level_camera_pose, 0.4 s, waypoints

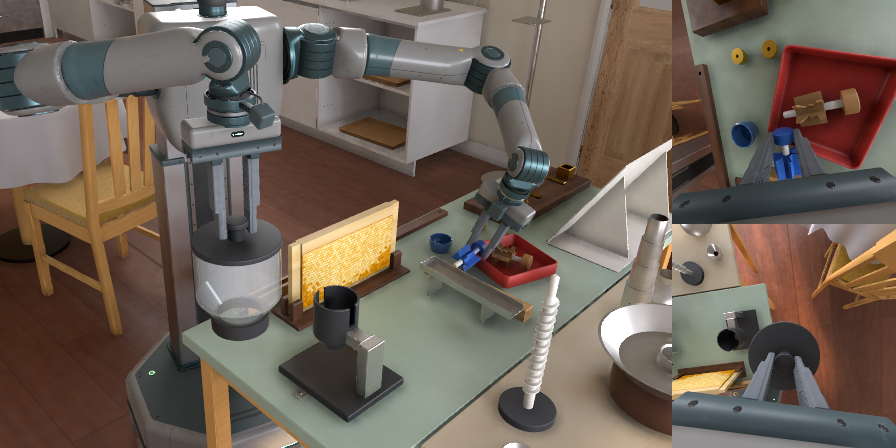R -134 475 877, 0 100 0, -88 0 -47, 35. L 366 804 1404, -26 94 23, 71 34 -62, 34. Base. Camera 849, 1 47 88, 100 -3 0
R467619469500600500412500453035 L592701601474594523571534438034 B500500500

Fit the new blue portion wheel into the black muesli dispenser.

R467619469500600500412500453025 L594679597476594523566533433024
